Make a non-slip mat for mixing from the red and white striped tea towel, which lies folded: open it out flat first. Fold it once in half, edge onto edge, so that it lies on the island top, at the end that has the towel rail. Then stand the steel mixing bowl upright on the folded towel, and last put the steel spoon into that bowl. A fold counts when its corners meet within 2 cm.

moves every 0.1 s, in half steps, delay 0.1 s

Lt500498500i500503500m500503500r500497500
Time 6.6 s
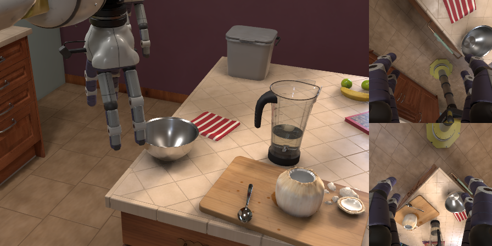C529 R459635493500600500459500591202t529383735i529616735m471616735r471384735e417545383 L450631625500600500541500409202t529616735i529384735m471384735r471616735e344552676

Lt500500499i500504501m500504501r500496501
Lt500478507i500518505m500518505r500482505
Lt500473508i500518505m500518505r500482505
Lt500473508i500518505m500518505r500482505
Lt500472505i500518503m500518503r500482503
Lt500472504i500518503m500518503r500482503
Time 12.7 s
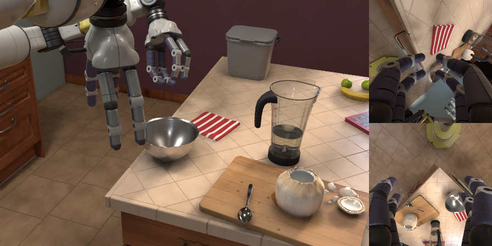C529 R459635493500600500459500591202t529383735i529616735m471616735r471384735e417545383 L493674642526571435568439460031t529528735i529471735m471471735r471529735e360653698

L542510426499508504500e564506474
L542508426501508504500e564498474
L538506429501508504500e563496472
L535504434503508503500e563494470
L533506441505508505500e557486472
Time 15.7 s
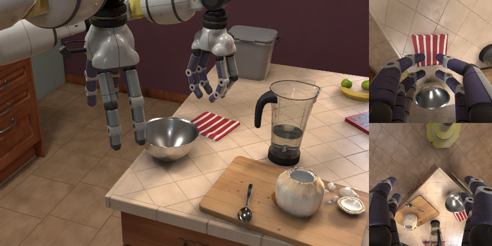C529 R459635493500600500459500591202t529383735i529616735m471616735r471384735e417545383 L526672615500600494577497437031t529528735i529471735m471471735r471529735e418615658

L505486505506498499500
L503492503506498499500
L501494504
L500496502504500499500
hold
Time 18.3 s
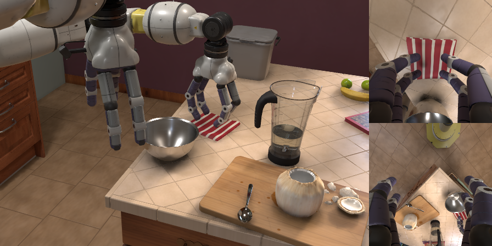C529 R459635493500600500459500591202t529383735i529616735m471616735r471384735e417545383 L528696615499600500581500441060t529543735i529457735m471457735r471543735e419623657

L500524502
L500524502
L500520500
L500512500
L500510500
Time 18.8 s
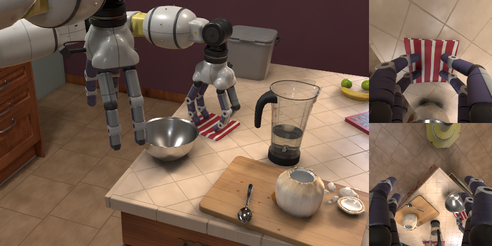C529 R459635493500600500459500591202t529383735i529616735m471616735r471384735e417545383 L528701615499600500581501441060t529543735i529457735m471457735r471542735e419625658

hold
Li500500499m500500499r500501499
hold
L500508500500502500500r500501500
L499508506500506500500
L500508516500512500500
L499506529500520500500
L499506539500528502500i500500501
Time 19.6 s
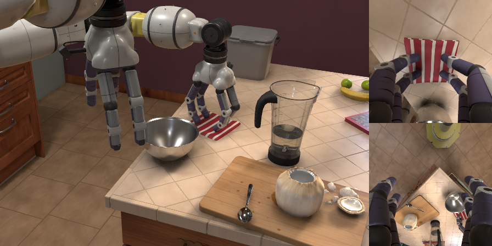C529 R459635493500600500459500591202t529383735i529616735m471616735r471384735e417545383 L528701617500600500577500436060t529543735i529457734m471458734r471543734e418625659

L499506546500534502500
L499506546500534500500m500500501
L499506548502534500500r500499501
L499504548502534501500m500499501
L501504545500534502500t500499500i500498501
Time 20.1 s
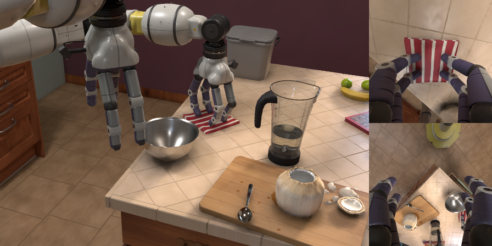C529 R459635493500600500459500591202t529383735i529616735m471616735r471384735e417545383 L528701629500600500553500415059t529543735i529458734m471458734r471543735e415625662

L501506545500534500500t500499499r500499500
L499504548502534500500
L499504548502532500500
L499504548502534500500
L499504546502534500500
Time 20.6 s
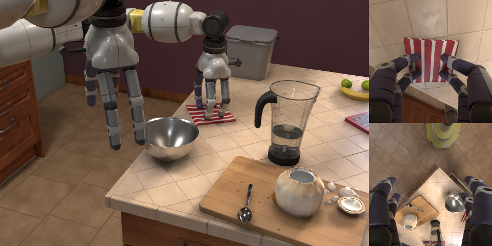C529 R459635493500600500459500591202t529383735i529616735m471616735r471384735e417545383 L528701641499600500523500403059t529542734i529458735m471458735r471543735e413626665

L500502543500532500500r500499499
L502502541500530500500
L500502533502524500500t500500501i500498500m500499500
L499502521502516500500r500501500
L500502510
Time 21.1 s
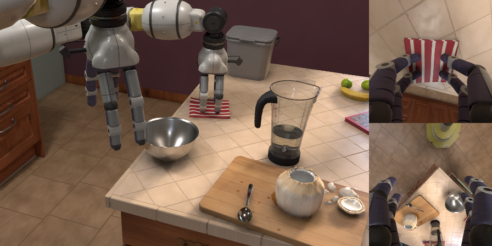C529 R459635493500600500459500591202t529383735i529616735m471616735r471384735e417545383 L528701651499600500497500400059t529542734i529458735m471457735r471542734e412626666

L501502504m500499500
Lt500501500
hold
L500502502
L502502510i500499500
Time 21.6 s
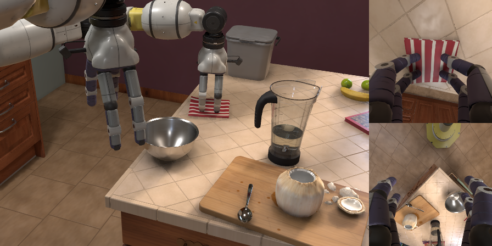C529 R459635493500600500459500591202t529383735i529616735m471616735r471384735e417545383 L528701652500600500494500400060t529543735i529457735m471457735r471542734e412626666

L506502523
L510502541
L511502555
L512502559
L514502556
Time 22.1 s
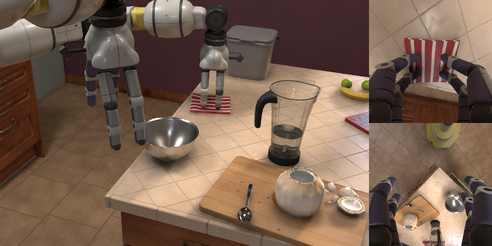C529 R459635493500600500459500591202t529383735i529616735m471616735r471384735e417545383 L530701664499600499494499400060t529543735i529457734m471457735r471542734e413626664

L511502545
L507502529
L503502514
hold
hold
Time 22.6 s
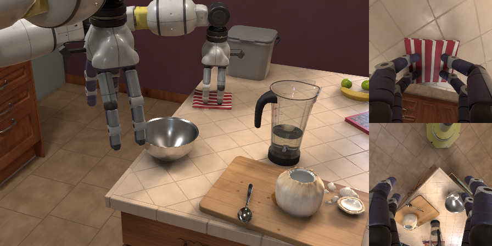C529 R459635493500600500459500591202t529383735i529616735m471616735r471384735e417545383 L532701671499600500494500400060t529543735i529457734m471457735r471542734e415625662

L502494500t500495500i500504501m500505500r500496501
L503486503i500504500
L506476515t500495500i500505500m500505500r500495500
L507470529t500494499i500509498m500508498r500491498
L513474546t500484495i500524493m500523493r500476493
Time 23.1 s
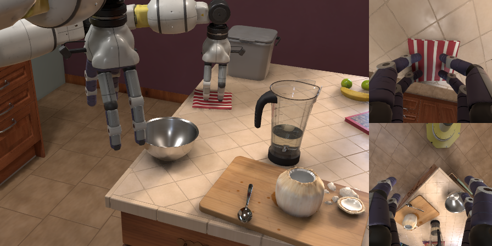C529 R459635493500600500459500591202t529383735i529616735m471616735r471384735e417545383 L533697673499600500494500400050t529537735i529461735m471462734r471538735e416624661

L516486558t500501500i500501500m500500501r500501500
L516498548502500500500m500493502r500507502
L510502533t500509503
L506500517i500495501m500495501
hold
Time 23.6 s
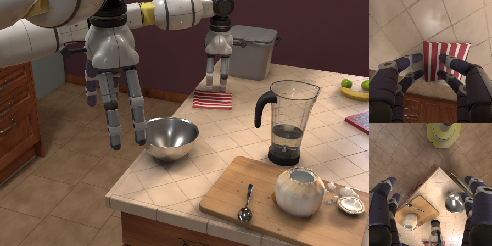C529 R459635493500600500459500591202t529383735i529616735m471616735r471384735e417545383 L535695684499600498494498400046t529537735i529465734m471464734r471536734e424621651

hold
hold
L500508500
L498516500502500500500
L499524502504500499500
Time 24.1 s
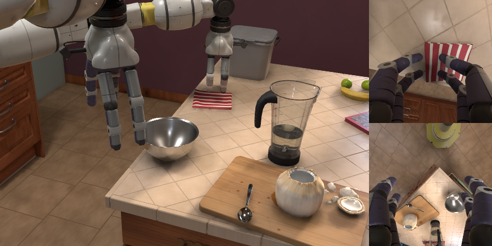C529 R459635493500600500459500591202t529383735i529616735m471616735r471384735e417545383 L536696685500600501494501400048t529537735i529464734m471463735r471536734e423622652

L499526502
L500520498
L500512500
L500504500
hold
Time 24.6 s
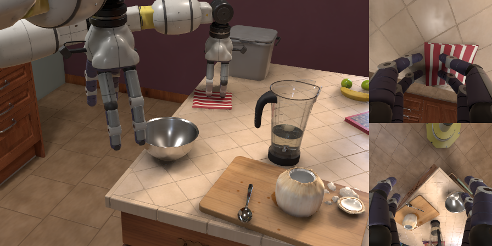C529 R459635493500600500459500591202t529383735i529616735m471616735r471384735e417545383 L536701685500600502494502400048t529537735i529464734m471463735r471536734e422624654

hold
L501500498t500494500i500505500m500506500r500494500
L501500494t500487500i500511500m500512500r500488500
L498500492t500487500i500511500m500512500r500488500
L499500494t500488500i500511500m500512500r500488500
L499500496t500494500i500504500m500505500r500495500
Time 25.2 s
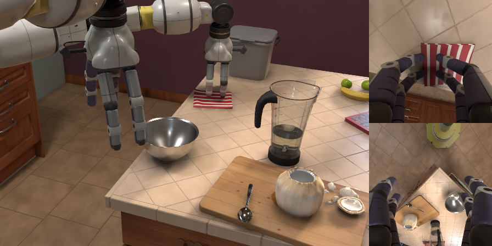C529 R459635493500600500459500591202t529383735i529616735m471616735r471384735e417545383 L536701684500600502494502400025t529524735i529474734m471474735r471526735e421624655

L501500494i500504500m500505500r500495500
L500500492t500495498i500506498m500507498r500493498
L500500492t500485494i500520492m500521492r500480492
L501500494t500479490i500529487m500529486r500471486
L501502494t500488495i500518493m500518492r500482492
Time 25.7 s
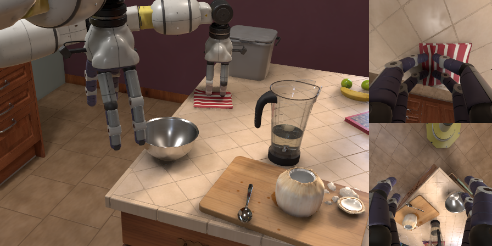C529 R459635493500600500459500591202t529383735i529616735m471616735r471384735e417545383 L536701682500600502494502400000t529510731i529489730m471490731r471510731e420624656

L499502494t500496499i500506498m500508497r500492497
L499500494t500499500i500502500m500504499r500496499
Lt500500501i500499502m500501501r500499501
Lt500501501i500498502m500499501r500501501
Lt500501501i500497502m500499501r500502501
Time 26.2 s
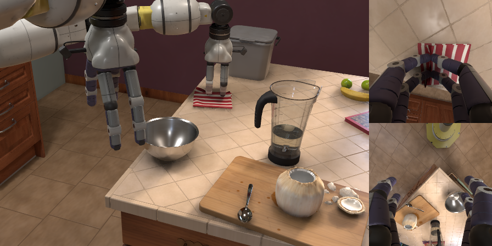C529 R459635493500600500459500591202t529383735i529616735m471616735r471384735e417545383 L535701681500600502494502400000t529511732i529488732m471489732r471511732e420624657

Lt500501501m500499501r500501501
Lt500501501i500497501m500498501r500502501
Lt500501501r500502501
Li500498501m500498501
Li500498501
Lr500501501
Lt500498499i500502499m500502499r500498499
Lt500495498i500507498m500507498r500493498
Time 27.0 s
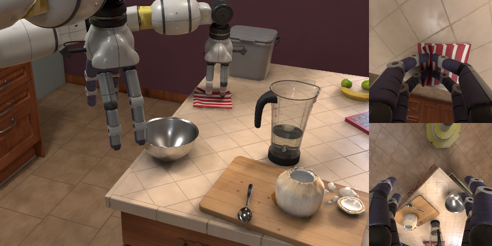C529 R459635493500600500459500591202t529383735i529616735m471616735r471384735e417545383 L535701681500600502494502400004t529513734i529484734m471486734r471515734e420625656

Lt500492497i500512496m500511496r500488496
Li500510496m500510496
Lt500494498i500509496r500491496
Lm500509496r500491496
Li500508497
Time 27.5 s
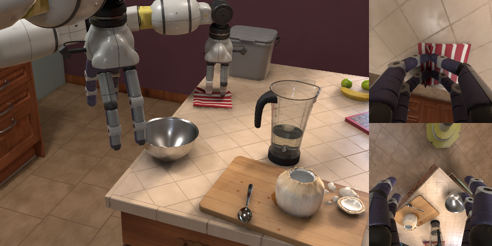C529 R459635493500600500459500591202t529383735i529616735m471616735r471384735e417545383 L535701681500600502494502400000t529509733i529489732m471490733r471510732e420624656

hold
hold
L499494496t500494498
L500486490
L500478473502500501500
L497476455508500500500m500510496
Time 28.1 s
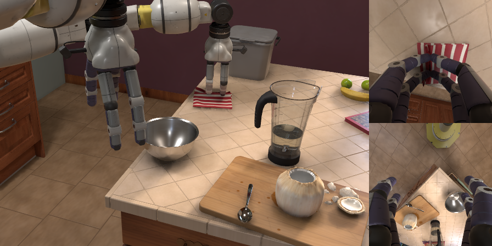C529 R459635493500600500459500591202t529383735i529616735m471616735r471384735e417545383 L535698678500600503494503400000t529509733i529488732m471489733r471510732e419623657

L496478431518502500500i500509496
L494484417524500498500e489478513
L497488410529500499500
L496492415529500501500
L496496417531500501500
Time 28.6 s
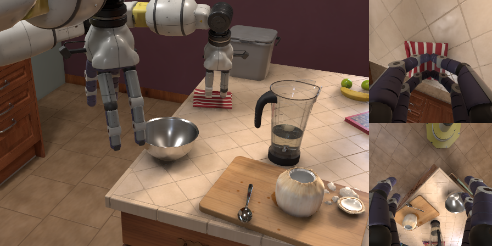C529 R459635493500600500459500591202t529383735i529616735m471616735r471384735e417546383 L534694660502597525494525403000t529509733i529488732m471489733r471510732e416619660

L496500423533500500500t500496498i500506498m500507498r500493498
L498500422533500500500t500501500i500499501m500500501r500501501
L496498425533500500500
L497498427533500500500
L498500431535500500500m500501499r500499499
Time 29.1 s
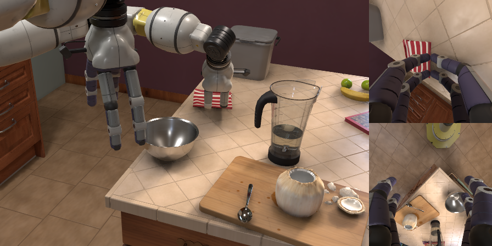C529 R459635493500600500459500591202t529383735i529616735m471616735r471384735e417546383 L533692638505582557495557418000t529511734i529487733m471488734r471512734e426616647

L498502435535500500500t500496498i500505498m500506497r500494497e547492421
L498504433535500502500t500492497i500510496m500511495r500489495e547478406
L497500437535498500500i500510496e544474401
L496500441531498501500t500498499i500502499m500502499r500498499e536480405
L497500455525500500500t500501500i500499500m500499500r500501500e527490425
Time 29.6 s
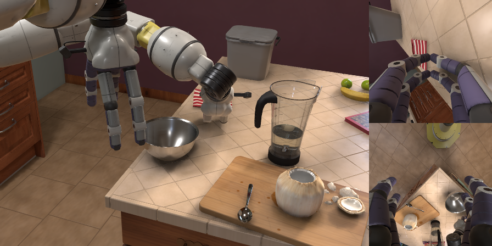C529 R459635493500600500459500591202t529383735i529616735m471616735r471384735e417545383 L532692622505559581496581441000t529509733i529488733m471489733r471511733e437611623

L499500471515500501500
L499502486506500501500
Lt500498499i500503499m500503499r500497499
Lt500499501i500501501m500501501r500500501
Lt500499501r500499501
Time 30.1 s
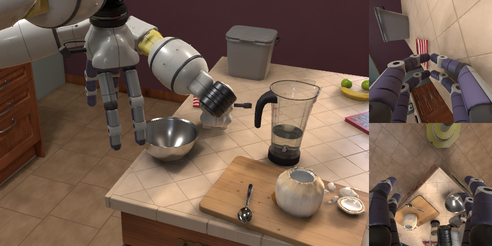C529 R459635493500600500459500591202t529383735i529616735m471616735r471384735e417545383 L532691619505552585496585448000t529511733i529487733m471488733r471512733e439611617

L500500502498500500500t500510501i500492501m500491501r500509501
L501498512494500499500t500518499i500481500m500480500r500519500
L502494526488500501500t500524500i500477500m500476500r500523500
L502488549478500501500t500517500
L503484565467500502500
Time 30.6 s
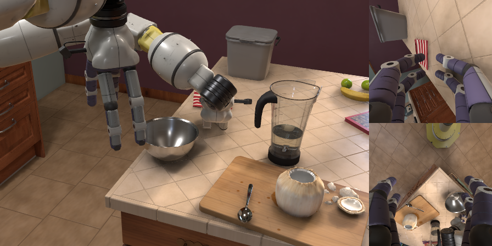C529 R459635493500600500459500591202t529383735i529616735m471616735r471384735e417545383 L532691624505559580496580441043t529534734i529466734m471466734r471534734e436609624

L504482575463500501500
L504482577463500501500
L504488577464500503500
L505492579464500503500
L503496582463500501500
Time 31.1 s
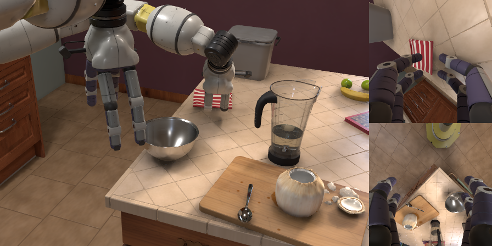C529 R459635493500600500459500591202t529383735i529616735m471616735r471384735e417545383 L533688644502583555494555417048t529537734i529463734m471463734r471536734e425607646

L503498582465500498500
L504500585465500498500
L505504581465500500500
L505506581467500500500
L506508583467500500500
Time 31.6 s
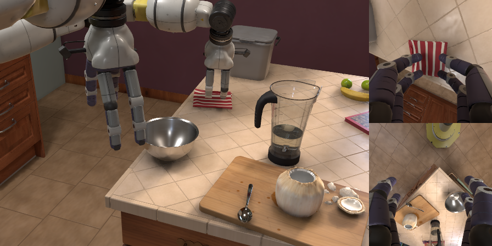C529 R459635493500600500459500591202t529383735i529616735m471616735r471384735e417545383 L535689664500597524493524403048t529537734i529463734m471463734r471536734e417612658

L504514585471500499500
L505524579475500500500
L505526563484500500500
L504522542491500498500
L503512522
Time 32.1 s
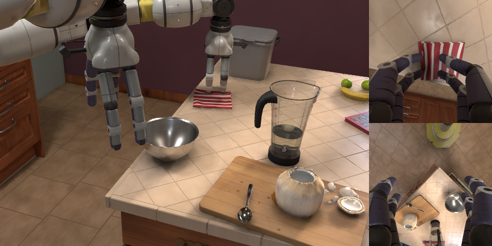C529 R459635493500600500459500591202t529383735i529616735m471616735r471384735e417545383 L535695682499600499493499400048t529537734i529463734m471463734r471536734e422619653

hold
hold
hold
L500506500
L498516500
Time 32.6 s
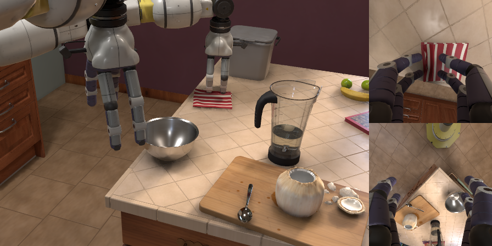C529 R459635493500600500459500591202t529383735i529616735m471616735r471384735e417545383 L536695682500600501493501400048t529537734i529463734m471463734r471536734e421619654

L500524500502500501500
L500524500
L501518498502500500500
L500510500
hold
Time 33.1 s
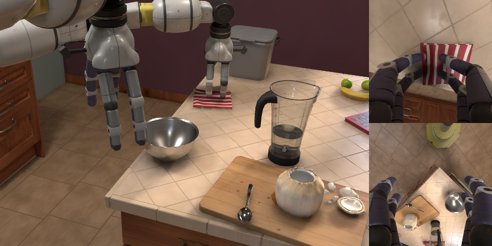C529 R459635493500600500459500591202t529383735i529616735m471616735r471384735e417545383 L536700682500600503493503400048t529537734i529463734m471463734r471536734e421621654

L500502500
hold
hold
L499500496t500494500i500506500m500506500r500495500
L499500494t500488500i500512500m500512500r500489500
L501500494t500488500m500512500r500489500
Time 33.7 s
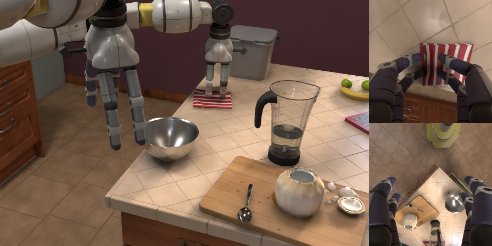C529 R459635493500600500459500591202t529383735i529616735m471616735r471384735e417545383 L536701682500600503493503400042t529533734i529466734m471466734r471534734e421621655

L501500494t500489500i500512500m500512500r500489500
L500502492t500495498i500508497m500508497r500492497
L499502494t500484494i500524491m500524491r500477491
L499500494t500474488i500537482m500536482r500464483
L499500494t500475489i500534483m500534483r500466484
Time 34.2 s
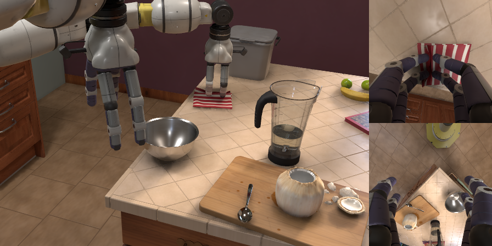C529 R459635493500600500459500591202t529383735i529616735m471616735r471384735e417545383 L535701680500600503493503400000t529513731i529490729m471491729r471510728e420621656

L500500492t500482492i500525488m500525488r500475489
L501500494t500486494i500519492m500519492r500481492
L499500494t500489496i500514495m500515495r500486495
L499502494t500493498i500509497m500510497r500491497
Lt500496499i500504499m500505499r500496499
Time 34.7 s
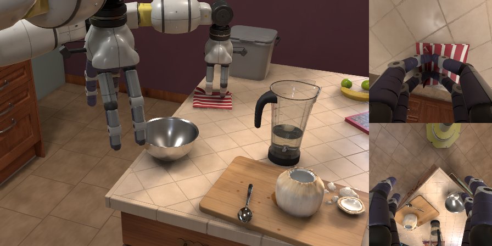C529 R459635493500600500459500591202t529383735i529616735m471616735r471384735e417545383 L535701678500600503493503400000t529512731i529491730m471490730r471510730e419621657

Lt500498500i500501501m500502500r500498500
Lt500499500i500499501m500500501r500500501
Lt500501501i500498502m500499501r500502502
Li500497501m500498501
Li500497502m500498501r500502501
Lt500501501i500497502m500497502
Lr500502501
Li500498501
Li500499500
L500500502t500501500i500498500m500497501r500502500
L501500504t500507501i500493501m500491502r500507501
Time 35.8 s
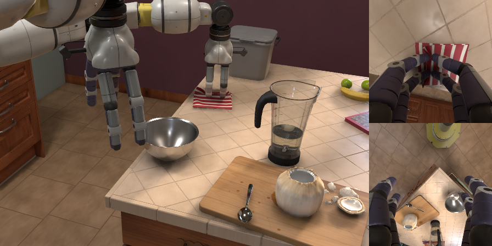C529 R459635493500600500459500591202t529383735i529616735m471616735r471384735e417545383 L535701678500600503493502400003t529514734i529485734m471487733r471515734e419621657

L499500506t500514501i500486501m500484502r500514501
L499500506t500516501i500485501m500483501r500515501
L501500506t500511500m500485500
L501500506i500495500m500489500r500505500
L501500506m500496500
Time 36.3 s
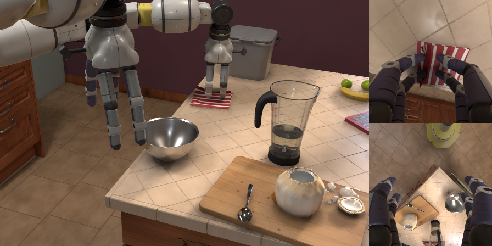C529 R459635493500600500459500591202t529383735i529616735m471616735r471384735e417545383 L535701680500600502493502400035t529531735i529470735m471470734r471530735e420621656

L501500506m500501500
L501500506
L501500506
L499500506
L499500506
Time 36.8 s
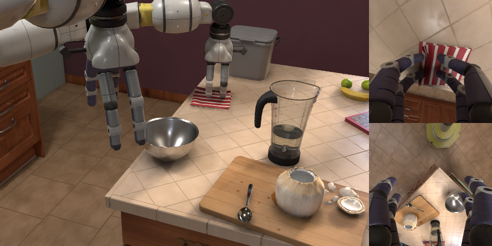C529 R459635493500600500459500591202t529383735i529616735m471616735r471384735e417545383 L536701681500600502493502400038t529532735i529468735m471468734r471532735e420621655

L500500508
L502500508
L501500506
hold
hold
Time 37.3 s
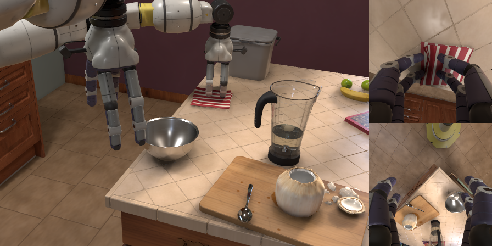C529 R459635493500600500459500591202t529383735i529616735m471616735r471384735e417545383 L536701683500600502493502400038t529532735i529468735m471468734r471532735e421621654

L500500502
hold
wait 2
L500496500t500504500i500495500m500496501r500504500
L500492500
L498488499500506500500m500496500r500504500
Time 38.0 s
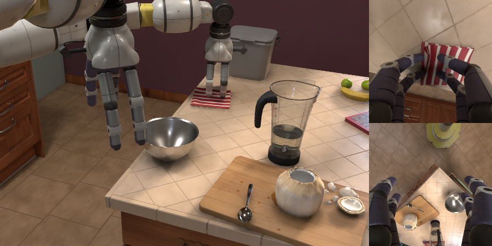C529 R459635493500600500459500591202t529383735i529616735m471616735r471384735e417545383 L536700683500600502493502400040t529533735i529467735m471467734r471533735e421621654

L498490499500512500500
L498494500500514500500
L500498498500514500500
hold
hold
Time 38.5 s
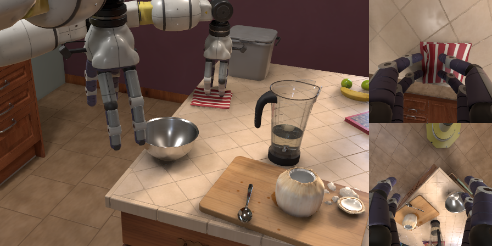C529 R459635493500600500459500591202t529383735i529616735m471616735r471384735e417545383 L535698683500600503483503401047t529536735i529463735m471464735r471536735e420620656

hold
L500502500
L500504500
L500508500
L500510500
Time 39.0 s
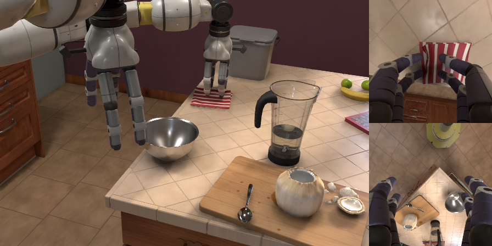C529 R459635493500600500459500591202t529383735i529616735m471616735r471384735e417545383 L535699683500600503483503402047t529536735i529463735m471463735r471536735e420620656

L500510500
L500508500
hold
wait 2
L500500498t500495500i500506500m500505500r500495500
L499502494
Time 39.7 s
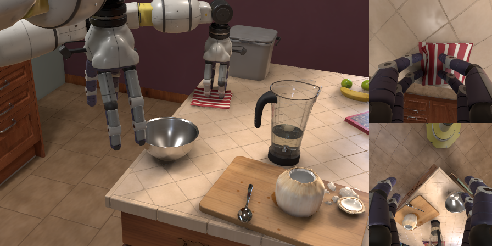C529 R459635493500600500459500591202t529383735i529616735m471616735r471384735e417545383 L535701683500600503483503402047t529536735i529463735m471463735r471536735e420621656

L498502492t500495500i500506500m500505500r500495500
L499502494t500495500i500506500m500505500r500495500
L499500494t500495500i500506500m500505500r500495500
L499500494t500495500i500506499m500505500r500495500
L499502494t500495500i500506499m500505500r500495500
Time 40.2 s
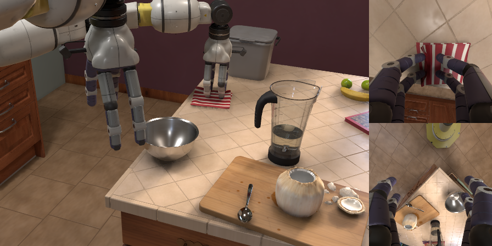C529 R459635493500600500459500591202t529383735i529616735m471616735r471384735e417545383 L535701681500600503483503402028t529527735i529473735m471472734r471528735e419621657

L499502494t500495500i500506500m500505500r500495500
L499502494t500495500m500505500r500495500
L499502494t500495500i500505500m500505500r500495500
L499502494t500495500i500506500m500505500r500495500
L498502492t500495500m500505500r500495500
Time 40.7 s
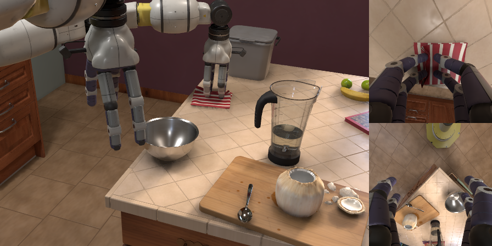C529 R459635493500600500459500591202t529383735i529616735m471616735r471384735e417545383 L535701680500600503483503402014t529520735i529480735m471478735r471521734e418621658

L499502494t500495500i500505500m500505500r500495500
L499502494t500495500i500506500m500505500r500495500
Lt500495500i500506500m500505500r500495500
Lt500495500i500507499m500505500r500495500
Lt500494500i500508499m500505500r500495500
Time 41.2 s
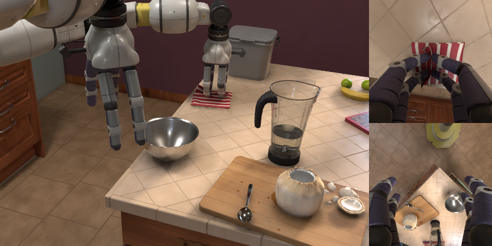C529 R459635493500600500459500591202t529383735i529616735m471616735r471384735e417545383 L534701678500600503483503402001t529513735i529486736m471485735r471514735e417621659

Lt500499499i500504498m500506499r500495500
Lm500507499r500494500
Lm500508499r500493499
Lt500494498i500508497m500506497r500494497
L500502500t500490497i500513495m500511494r500489494
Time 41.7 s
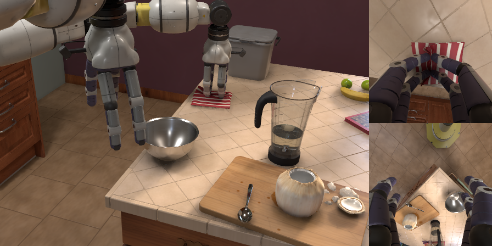C529 R459635493500600500459500591202t529383735i529616735m471616735r471384735e417545383 L534701678500600503483503402001t529513735i529487736m471487737r471511736e417621659

L500500498t500487495i500518493m500516492r500484492
L499494496
L500488492502500500500
L500482490504500499500
L497478486508500498500
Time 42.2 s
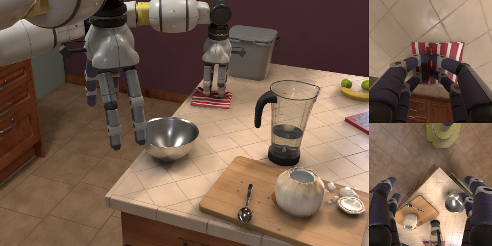C529 R459635493500600500459500591202t529383735i529616735m471616735r471384735e417545383 L534699677500600503483503402000t529512735i529487736m471488735r471511735e417620660

L497480488508500498500e486478512
L498486490
L501492494502500500500
hold
L500498498
